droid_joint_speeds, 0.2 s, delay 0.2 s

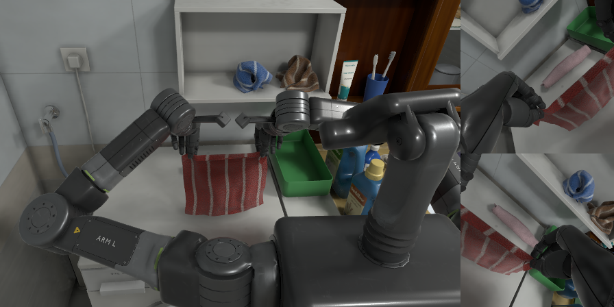R joints 102 4 -77 99 60 -99 81, 442 102 263, 8 0 -100, 99 15 8, 0, tips 16 46 124, 21 62 125, 5 47 125, -13 47 122, -28 49 109. L joints 79 68 -48 122 73 -88 40, 444 289 263, 8 0 -100, -99 13 -8, 0, tips 12 -41 125, 21 -52 126, 3 -53 126, -12 -47 122, -28 -49 109. Torso joints 293. Base. Camera -301 249 786, 81 -7 -58, -6 -100 3

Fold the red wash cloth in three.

[-0.01, 0.00, -0.01, -0.02, -0.02, 0.02, -0.01, 1.00, 0.000, 0.000, 0.000, 0.000, 0.000, 0.000, 0.000, 0.000, 0.000, 0.000, 0.000, 0.000, 0.000, 0.000, 0.000, -0.03, 0.00, -0.01, -0.01, -0.03, 0.03, 0.00, 1.00, 0.000, 0.000, 0.000, 0.000, 0.000, 0.000, 0.000, 0.000, 0.000, 0.000, 0.000, 0.000, 0.000, 0.000, 0.000, 0.000, 0.000, 0.000, 0.00]
